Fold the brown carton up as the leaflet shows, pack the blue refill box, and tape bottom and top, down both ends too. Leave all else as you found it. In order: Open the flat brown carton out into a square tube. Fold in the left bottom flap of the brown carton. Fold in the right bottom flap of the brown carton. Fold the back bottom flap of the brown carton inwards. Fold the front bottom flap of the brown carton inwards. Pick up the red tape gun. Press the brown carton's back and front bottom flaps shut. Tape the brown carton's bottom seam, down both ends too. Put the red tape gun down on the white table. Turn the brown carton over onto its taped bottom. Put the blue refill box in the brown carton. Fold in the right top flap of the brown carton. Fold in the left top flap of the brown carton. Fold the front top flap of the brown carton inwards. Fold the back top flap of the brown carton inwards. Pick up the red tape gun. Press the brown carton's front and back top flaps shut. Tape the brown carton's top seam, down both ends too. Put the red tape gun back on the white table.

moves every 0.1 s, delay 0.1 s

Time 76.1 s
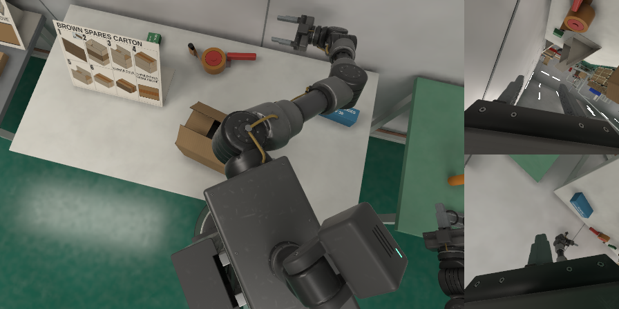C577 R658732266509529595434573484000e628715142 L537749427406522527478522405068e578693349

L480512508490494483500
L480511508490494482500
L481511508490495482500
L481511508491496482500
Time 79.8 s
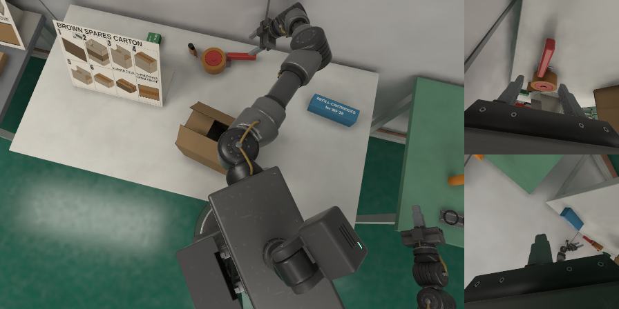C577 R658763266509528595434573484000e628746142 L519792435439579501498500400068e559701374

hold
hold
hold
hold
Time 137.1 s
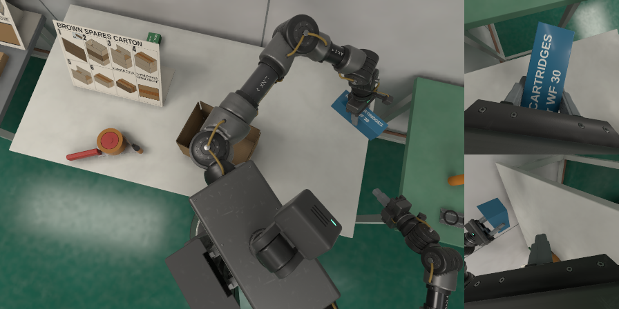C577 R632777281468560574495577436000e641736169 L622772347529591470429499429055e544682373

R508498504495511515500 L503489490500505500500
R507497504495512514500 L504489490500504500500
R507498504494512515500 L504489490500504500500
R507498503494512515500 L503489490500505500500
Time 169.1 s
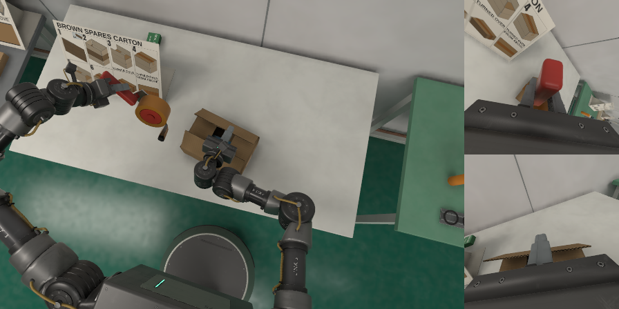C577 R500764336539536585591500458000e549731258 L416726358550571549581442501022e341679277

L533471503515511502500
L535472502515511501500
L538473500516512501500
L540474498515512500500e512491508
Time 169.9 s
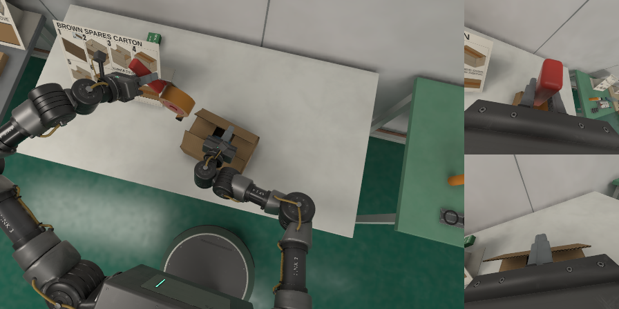C577 R501764336539536585591500458000e549731258 L442708359562555557579454459022e349674283

hold
hold
hold
hold
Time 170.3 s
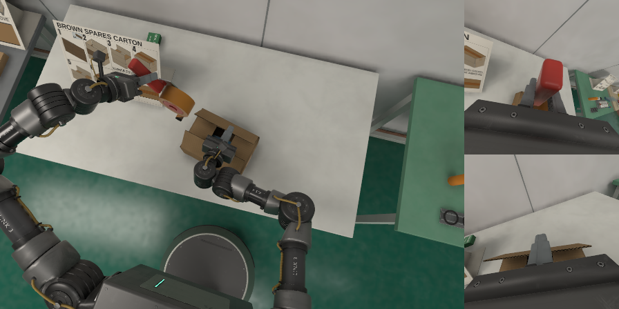C577 R500764336539536585591500458000e549731258 L442709359562555557579454459022e349674283

L501498498
hold
hold
L500498499499500498500
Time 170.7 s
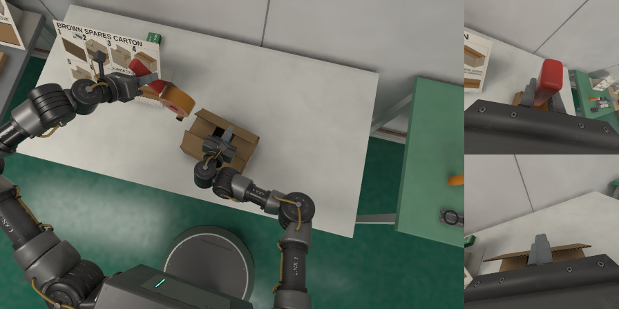C577 R500764336539536585591500458000e549731258 L442709359562555557579454459022e349674283

hold
hold
R501509503 L516499493501500501500
R502519506 L531499487501500502500
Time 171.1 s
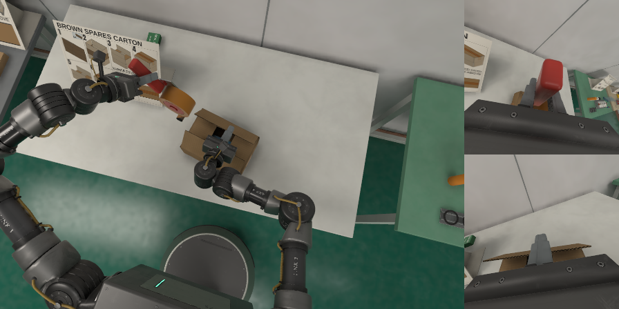C577 R500765336539536585591500458000e549731258 L443708359562554557579454459022e349674284

R502527505 L542500483501501503500
R502528501 L541500484501501503500
R500528499 L541499483501500503500
R500526499 L539499482501500502500e534484514
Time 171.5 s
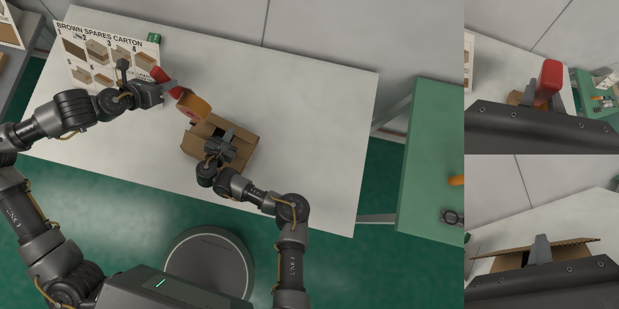C577 R501776337539536585591500458000e546734257 L460709352559556558581459458022e361669291

R500526500 L542500482502500503500e539482514
R501526500 L546502480502501504500e546480513
R501526499 L550502479502501504500e552481512
R501527500 L550504480502500504500e556483510
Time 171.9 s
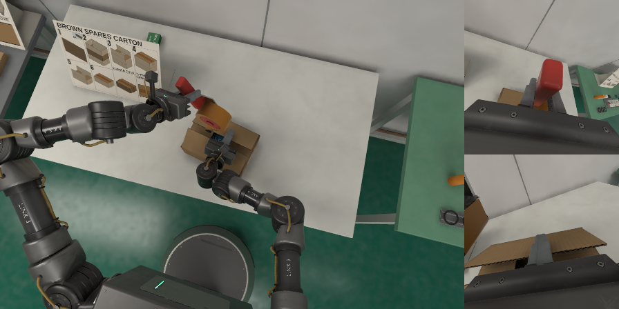C577 R501786337539537584591500458000e543738256 L482710343555558560583466456022e379661297

R500515501 L549504479502500504500
R499512499 L548503475502500505500
R499509498 L546505472502500505500
R499508498 L545508470503500505500
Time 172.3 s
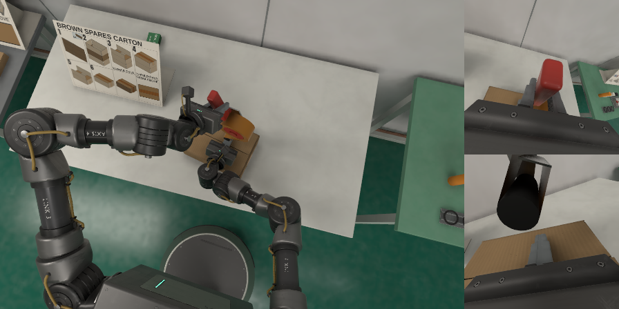C577 R501789338539537584591501458000e542739256 L501712333550560563586475455022e404655299

L544511469503500505500e565488490
L543512468502500505500e566489485
L541512468502500505500
L541513468502501505500
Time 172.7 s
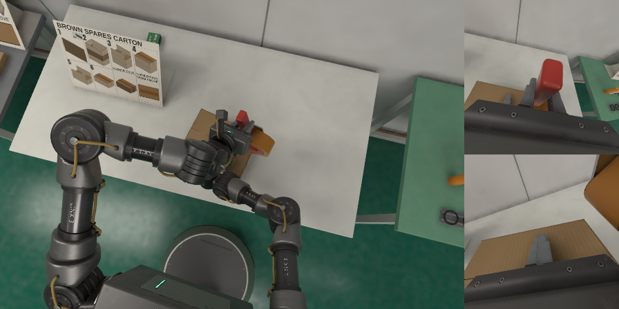C577 R501789338539536585591501458000e541739255 L519718320545561565588484455022e432651294

L536516473502501504500
L530524477502500504500
L516536487
L506547495
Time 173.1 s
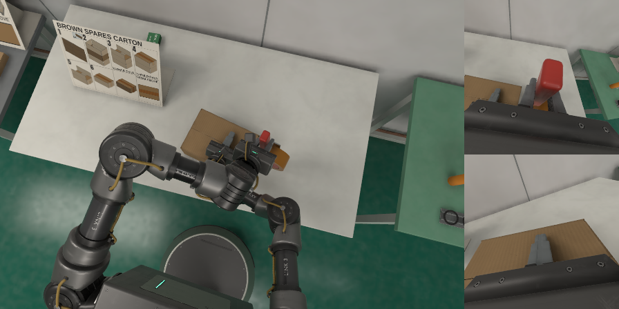C577 R501789338539536585591501458000e541739255 L530727312542561567588489454022e451656288

L498554501e513534507
L497552502
L498533501
L499512501
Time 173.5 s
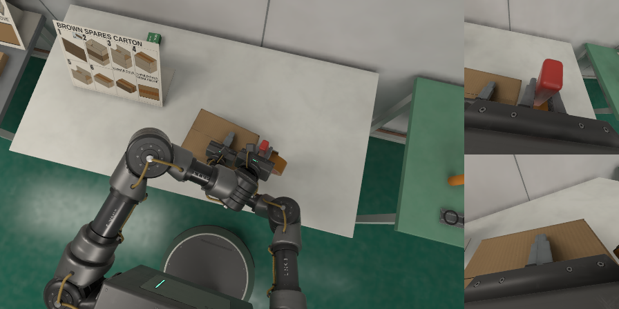C577 R501789338539537585591500458000e542739255 L529747313542561567588489454022e455669291

hold
hold
hold
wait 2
L499500502
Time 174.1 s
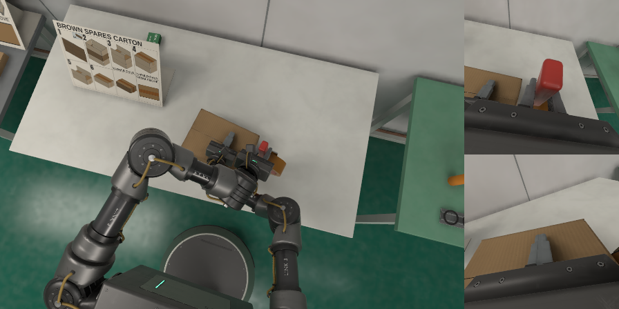C577 R501789337539536585591500458000e542739256 L529747313542561567588489454022e455669291

hold
L499500502500500500500
hold
hold
L496502506500498499500
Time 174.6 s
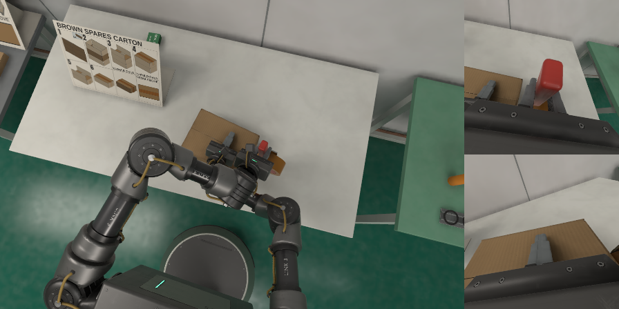C577 R501789337539536585591500458000e542739256 L529747313542561567588490454022e455669291

L492505512500497499500
L488504513
L488502509
L490500505500500500500
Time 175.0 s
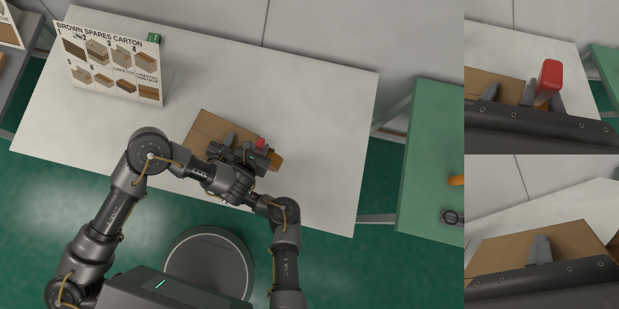C577 R501789337539537585591500458000e542739255 L525748317541561568589488456022e451671294

L491500504
L494500503
L496500503
hold
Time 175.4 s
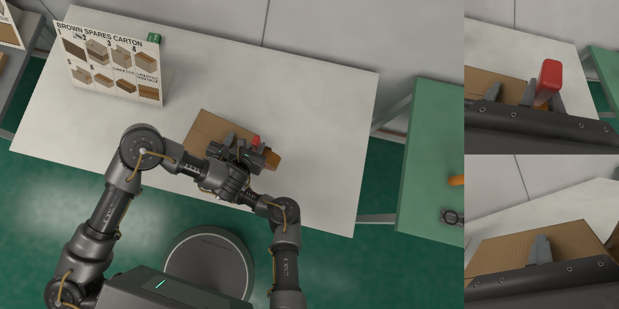C577 R501789337539536585591501458000e542739255 L524748318542561567589486457022e449671295

L498498502
L498495502
L498491502
L498486502
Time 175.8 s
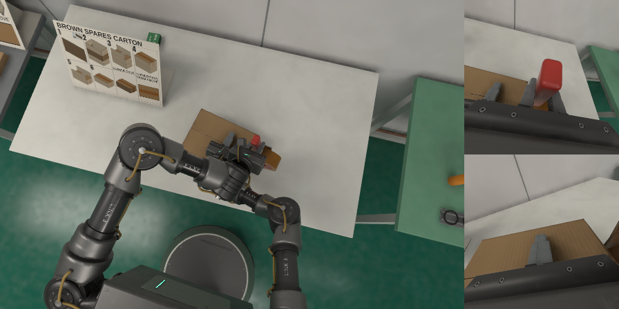C577 R501789337539536585591501458000e542739255 L524747318542561567589486457022e449670295

L498482501
L499479501
L498478501
L494480504501500501500
